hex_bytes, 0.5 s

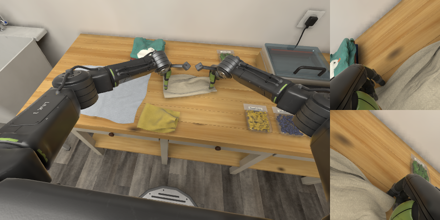R 227 570 537, 0 100 0, 13 0 99, 19, tips 16 21 125, 16 67 125, 6 44 71, -10 40 63, -21 39 57. L 10 572 564, 1 100 0, -12 0 -99, 58, tips 15 6 124, 15 -91 126, 6 -44 74, -10 -40 66, -22 -39 60. Base. Head 8 56. Camera 1426, 0 83 55, 100 0 0

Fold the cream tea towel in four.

801859801800800800FD57ED7CE80B7EF82B8128018007B78027FD7C47FE80A7CB8047AA800800800800EB180A6ED7E28128FF7DA8017FF7BC8018017CA8088007C8800800800800800
